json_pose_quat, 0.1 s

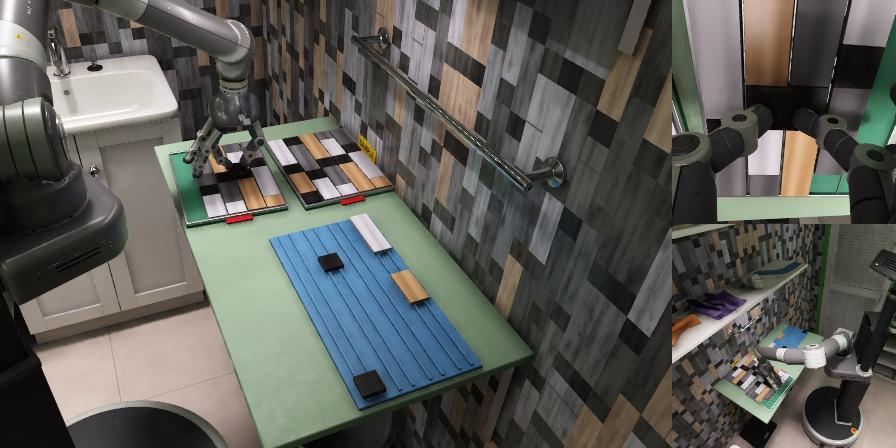R 551 162 64, -5 2 -100, -90 42 5, 17, tips 0 -22 176, 30 95 176, 0 18 179, -30 105 172. Base. Camera -162 -827 818, 58 53 -62, 70 -72 3
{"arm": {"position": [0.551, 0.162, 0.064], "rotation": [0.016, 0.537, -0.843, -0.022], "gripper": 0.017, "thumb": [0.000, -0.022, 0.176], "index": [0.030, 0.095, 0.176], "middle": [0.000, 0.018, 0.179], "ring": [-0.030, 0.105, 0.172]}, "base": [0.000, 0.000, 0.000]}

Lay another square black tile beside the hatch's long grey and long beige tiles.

{"arm": {"position": [0.548, 0.212, 0.064], "rotation": [0.018, 0.534, -0.845, -0.030], "gripper": 0.002, "thumb": [0.000, -0.007, 0.171], "middle": [0.000, -0.004, 0.169], "ring": [-0.030, 0.107, 0.171]}}
